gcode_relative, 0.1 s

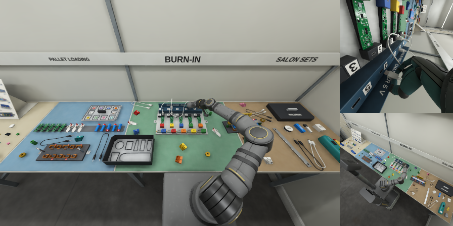R 661 6 79, 76 0 -65, 1 100 0, 4, tips 13 27 90, 16 49 92, 6 38 53. Base. Head 0 48. Camera 19 158 698, 67 0 -74, 0 -100 0

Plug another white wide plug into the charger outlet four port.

G91 G1 X0.2 Y0.1 Z-0.5 A0.5 B-1.2 C-0.5 S0.0
